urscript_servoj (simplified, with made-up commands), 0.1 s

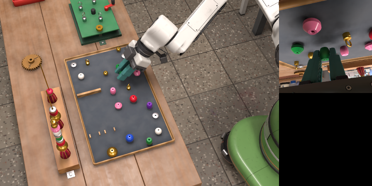R joints 112 91 -120 126 40 -33 49, 683 -373 40, 63 -11 -77, 17 99 0, 19. Torso joints 389. Base. Camera 996 369 1095, -26 -50 -83, -89 46 0
servoj([1.9587, 1.5849, -2.0900, 2.2016, 0.6974, -0.5831, 0.8568])
rq_move(203)
set_torso([0.389])
set_base([0.000, 0.000, 0.0000])

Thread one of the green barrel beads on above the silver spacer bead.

servoj([1.9162, 1.6717, -2.0274, 2.2347, 0.7774, -0.6004, 0.8998])
rq_move(211)
set_torso([0.387])
